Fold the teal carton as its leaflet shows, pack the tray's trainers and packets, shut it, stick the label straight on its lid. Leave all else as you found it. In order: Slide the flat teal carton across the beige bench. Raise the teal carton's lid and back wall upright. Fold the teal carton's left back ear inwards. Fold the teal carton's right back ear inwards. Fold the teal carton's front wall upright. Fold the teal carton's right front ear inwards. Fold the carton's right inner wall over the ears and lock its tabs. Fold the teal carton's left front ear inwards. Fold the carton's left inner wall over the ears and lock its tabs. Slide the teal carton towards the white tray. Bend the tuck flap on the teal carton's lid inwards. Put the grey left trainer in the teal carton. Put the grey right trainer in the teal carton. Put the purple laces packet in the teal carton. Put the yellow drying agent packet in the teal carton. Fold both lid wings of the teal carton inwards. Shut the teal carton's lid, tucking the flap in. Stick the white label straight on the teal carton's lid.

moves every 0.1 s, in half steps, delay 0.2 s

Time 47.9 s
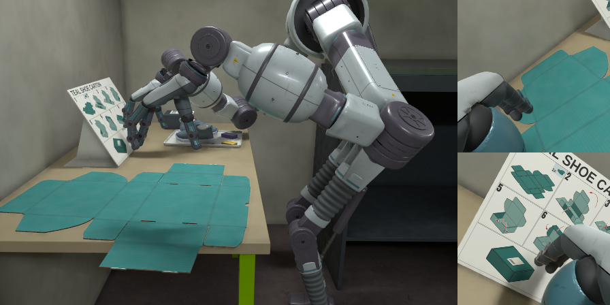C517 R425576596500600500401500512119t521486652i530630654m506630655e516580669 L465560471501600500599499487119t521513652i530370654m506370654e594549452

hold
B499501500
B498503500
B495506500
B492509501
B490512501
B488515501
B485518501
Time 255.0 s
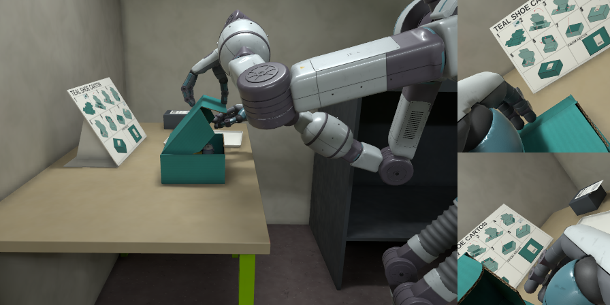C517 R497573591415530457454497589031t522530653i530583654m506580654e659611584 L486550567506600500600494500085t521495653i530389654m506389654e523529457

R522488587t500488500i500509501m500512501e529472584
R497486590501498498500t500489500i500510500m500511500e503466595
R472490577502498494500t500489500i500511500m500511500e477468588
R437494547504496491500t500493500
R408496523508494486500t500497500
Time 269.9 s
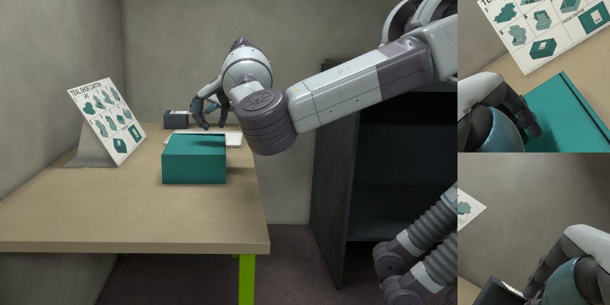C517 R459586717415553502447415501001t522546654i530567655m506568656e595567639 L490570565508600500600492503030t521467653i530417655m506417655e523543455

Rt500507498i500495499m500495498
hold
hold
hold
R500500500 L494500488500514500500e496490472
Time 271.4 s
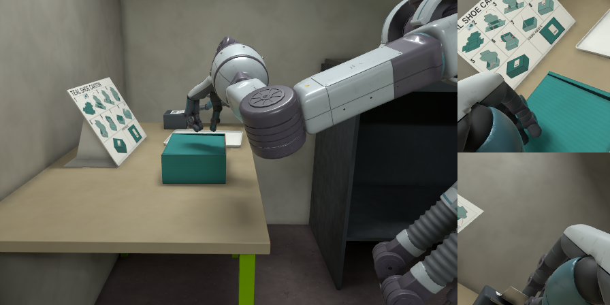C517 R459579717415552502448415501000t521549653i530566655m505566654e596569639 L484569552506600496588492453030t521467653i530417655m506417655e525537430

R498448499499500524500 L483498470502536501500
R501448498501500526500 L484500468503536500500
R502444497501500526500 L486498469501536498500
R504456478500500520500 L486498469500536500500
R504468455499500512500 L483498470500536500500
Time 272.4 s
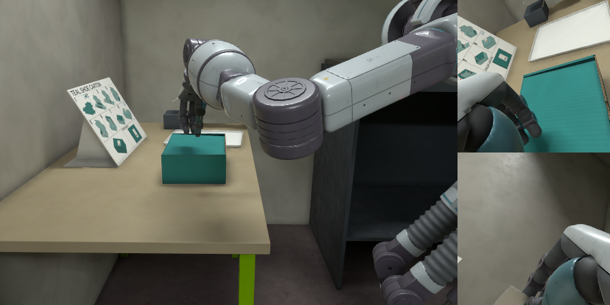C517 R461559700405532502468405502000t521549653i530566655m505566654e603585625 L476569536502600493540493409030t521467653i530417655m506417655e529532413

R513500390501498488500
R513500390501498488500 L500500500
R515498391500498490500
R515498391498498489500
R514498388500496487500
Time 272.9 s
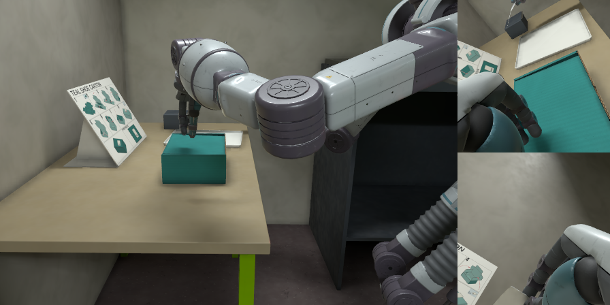C517 R465559671409542502458409501000t522549653i530566655m505566654e621595622 L474568533501600493528493404030t521467653i530417655m506417655e529531412

R513498387500496490500e520528460
R513500390500498490500e501538426
R512502388499498492500e495540411
R513498390499498494500e496534412
R515502391e504532415
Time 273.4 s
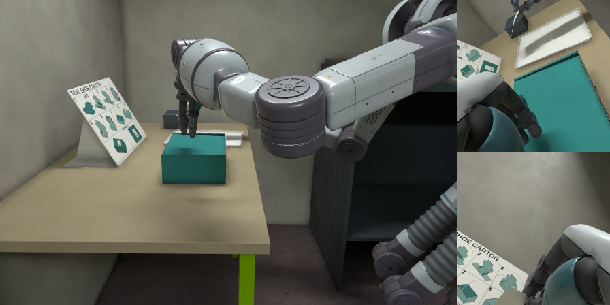C517 R469559643414551501449414500000t522549653i530566655m505566654e626602609 L474568533501600493528493404030t521467653i530417655m506417655e529531412

R515500391501498498500e518522443
R515502391e530514473
R515502391e534510488 L500500500
R516502389e531510486
R514500388e525510484
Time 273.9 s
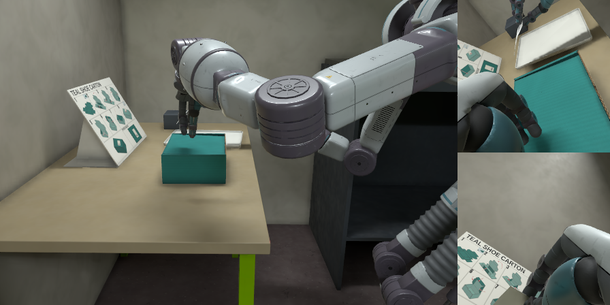C517 R474559614415553501447415500000t522549653i530566655m505566654e631608595 L474568533501600493528493404030t521467653i530417655m506417655e529531412

R514502388500496500500e522508481
R514502388e518508479
R515500391e514506478
R516502389e512506477
R516502389e508506479
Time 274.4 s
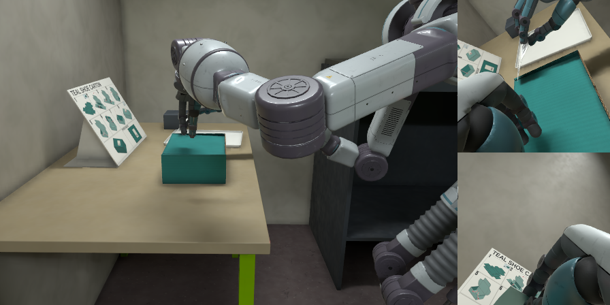C517 R478560585415553500447415499000t522549653i530566655m505566654e637611588 L474568533501600493528493404030t521467653i530417655m506417655e529532412

R513502397500496500500e506504482
R508502436e502502491
R504500475e500500500
R501502498e500500507
Re500498507
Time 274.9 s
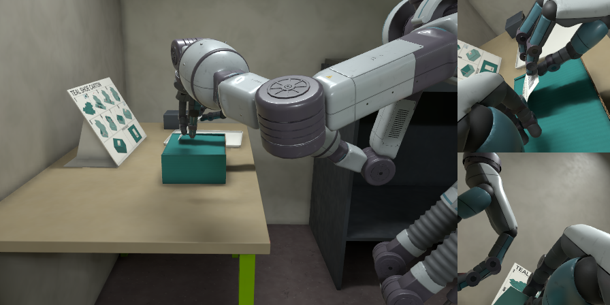C517 R481560563415553499447415499000t522549653i530566655m505566654e638612583 L474568533501600493528493404030t521467653i530417655m506417655e529532412

hold
hold
R499512494503502500500e504500508
R499524492506502499500e508500513
R502530494506502499500e513500510
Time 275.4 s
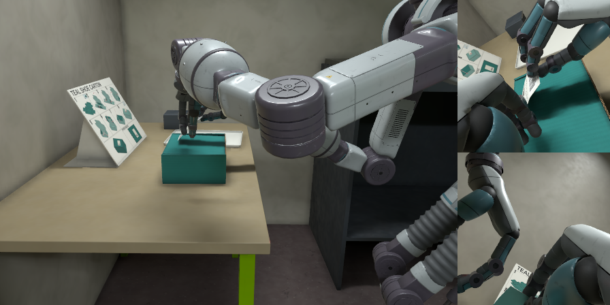C517 R481560563415553498447415499000t522549653i530566655m505566654e638612584 L474568533501600493528493404030t521467653i530417655m506417655e529532412

R507528498e518502503
R513528500500500497500
R517528500499500494500
R517526500502500491500e518496519
R516528502501500488500e512494527
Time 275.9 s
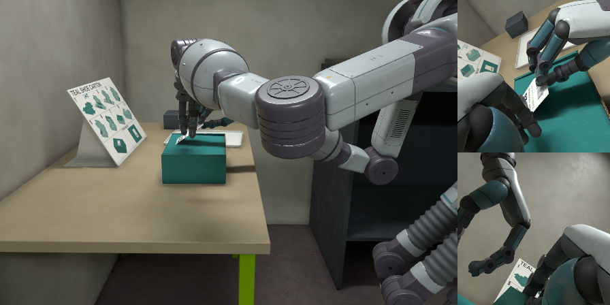C517 R482567561416554501446416497000t522549653i530566655m505566654e642612586 L474568533501600493528493404030t521467653i530417655m506417655e529532412

R513530502501500486500e508494526
R513532500499500484500e503496520
R507518498498500489500
R503506500499500494500
hold
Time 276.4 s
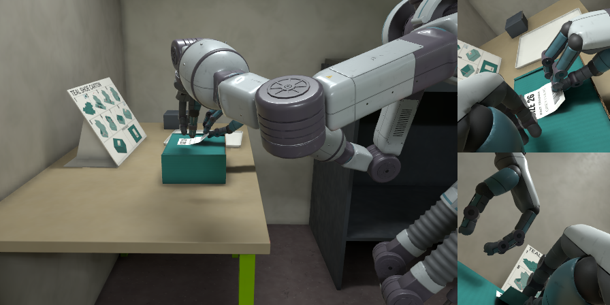C517 R487575562423563501437423497000t522549653i530566655m505566654e645611591 L474568533501600493528493404030t521467653i530417655m506417655e529532412

hold
L499508524
L495514549
L495518564
L495516564498500499500
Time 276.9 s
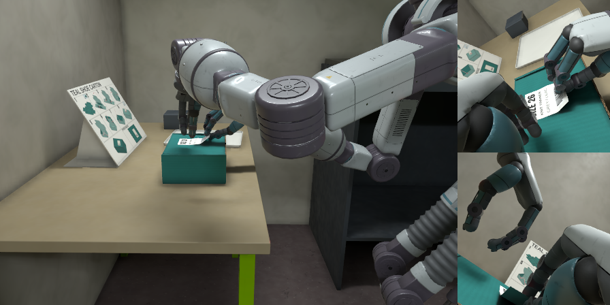C517 R487575562423564501436423497000t522549653i530566655m505566654e645611592 L474569536501600493528493404030t521467653i530417655m506417655e528533417

L496516562
L494516561501502498500
L496518552e489504544
R500500500 L496520542
L498518526
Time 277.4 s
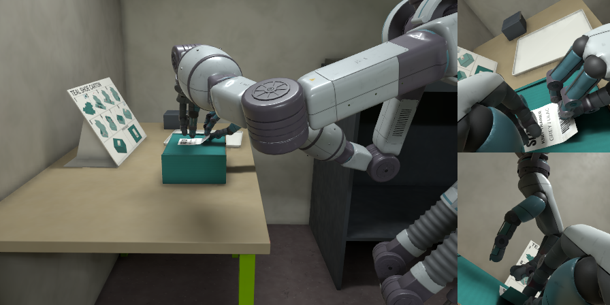C517 R487575562423564501436424497000t522549653i530566655m505566654e645611592 L472573552503600493527492404030t521467653i530417655m506417655e524535431

L500520513
L499520502
L500522500
L500522500
L500520500
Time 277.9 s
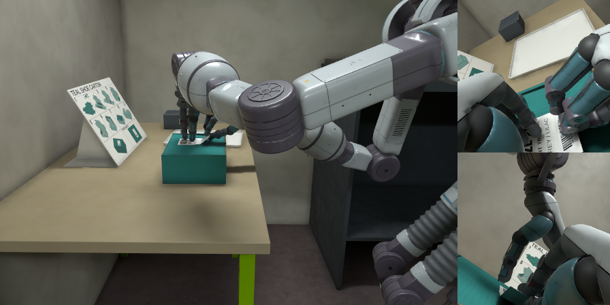C517 R487575562423564501436423497000t522549653i530566655m505566654e645611592 L472579557502600493527493404030t521467653i530417655m506417655e524537434

L500516497
L500514497i500498501
Ri500495498 Li500497501
hold
Lm500499501
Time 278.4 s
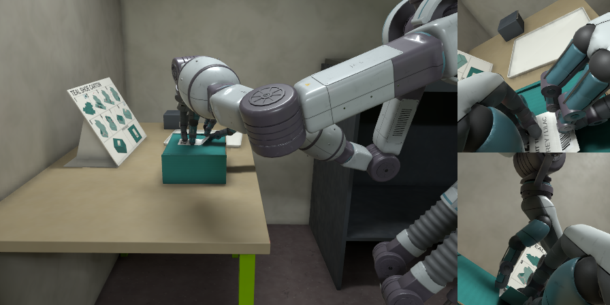C517 R487576562424564501436424497000t522548653i530566654m506566654e645611592 L472581557502600494527494404028t521467653i530419654m506418654e524538434

R500492500 L500514497i499496501
R498488499t501504499i500497499m500499500 L500516497i499495501
Rt500502500i500499500 Lm500498501
Rt500501500i500501500m500501500 Li500494501
Rt500500499
